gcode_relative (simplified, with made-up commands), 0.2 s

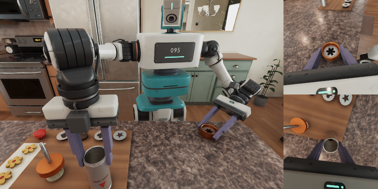R 543 -346 120, 0 0 -100, 10 100 0, 54. L 402 76 21, 23 -76 -61, -96 -29 -1, 65. Base. Camera 783 -273 411, -88 15 -45, 17 99 0

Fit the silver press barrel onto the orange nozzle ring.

T1 G91 G1 X0.0 Y-0.2 Z0.9 A0.0 B0.0 C0.0 S44.1
T2 G91 G1 X0.8 Y0.4 Z0.1 A0.0 B-0.1 C0.0 S55.1
